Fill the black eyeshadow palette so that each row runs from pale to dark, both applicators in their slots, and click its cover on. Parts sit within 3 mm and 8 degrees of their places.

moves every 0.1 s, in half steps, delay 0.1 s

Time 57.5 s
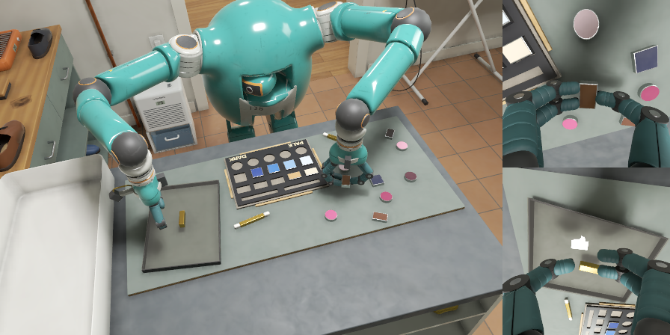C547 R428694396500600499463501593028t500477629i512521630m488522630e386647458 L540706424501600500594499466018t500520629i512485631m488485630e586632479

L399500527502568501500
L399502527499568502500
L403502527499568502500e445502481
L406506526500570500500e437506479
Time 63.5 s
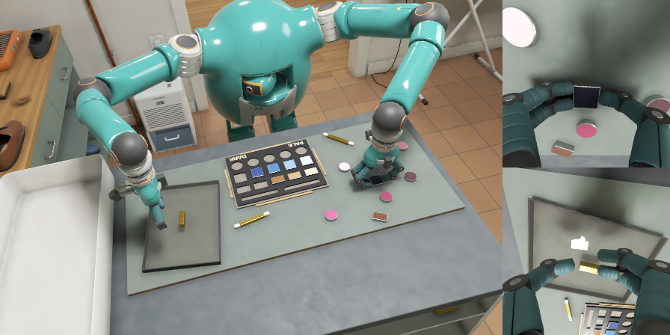C547 R427694397500600499463501593028t500477629i512521630m488522630e386647458 L568716428500600500598500518028t500523628i512478629m488477629e603635490

L495472502501506498500
L471456503500518500500
L443452507500530500500t500496499i500504499m500504499
L414464510500542500500e463476481
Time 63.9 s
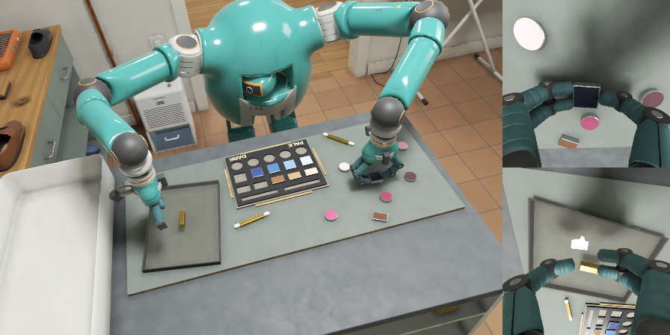C547 R428694397500600499463501593028t500477629i512521630m488522630e386647458 L564709429500600500600500508028t500523628i512477630m488477630e601631489

L393482511500550500500
L384494512500552500500
L383498514500552500500
L383500514500552500500
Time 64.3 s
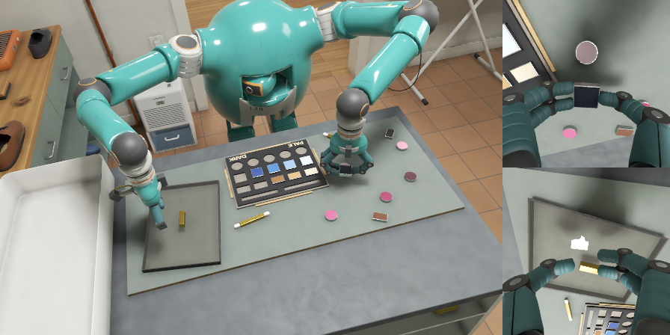C547 R427694396500600499463501593028t500477629i512521630m488522630e386647458 L541706431500600500596499472028t500523629i512478630m488478630e589629482

L385502513499552502500
L385502513501552503500
L383500514502552501500
L383500514500552500500e410502474
